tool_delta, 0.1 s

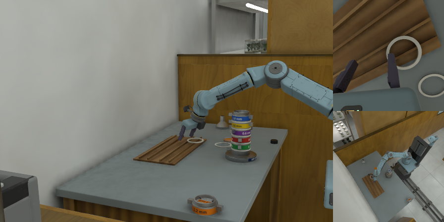R 105 450 1701, -31 90 30, 70 0 72, 68. Base. Camera 505, 0 19 98, 100 2 0

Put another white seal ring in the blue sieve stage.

R494500510500500500464 B500500500
